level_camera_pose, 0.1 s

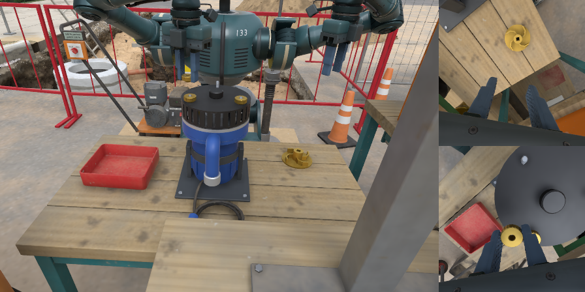R -73 226 688, -1 100 0, 88 1 -47, 29. L 304 213 735, -1 100 0, 76 1 65, 44. Base. Camera 1260, 1 53 85, 100 -3 0
R482556422499600500588501453029 L576553434499600500576501565044 B500500500

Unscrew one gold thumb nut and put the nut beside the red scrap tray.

R479553419499600500577501436001 L570553431499600500584501554044
